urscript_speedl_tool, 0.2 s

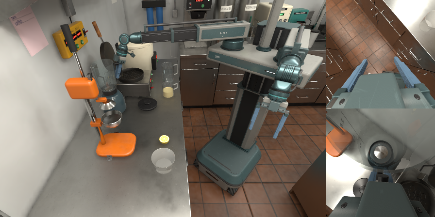R -333 535 1035, -35 91 -21, -52 0 85, 18. L 387 537 496, -22 92 -32, -83 0 56, 80. Camera 796, -3 63 78, 100 5 0

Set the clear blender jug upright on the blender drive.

speedl(in_tool([-0.012, -0.001, 0.031, 0.00, -0.06, 0.00]), a=5) # right
rq_move(255) # right
speedl(in_tool([-0.010, -0.001, 0.021, 0.00, 0.00, 0.00]), a=5) # left
rq_move(0) # left
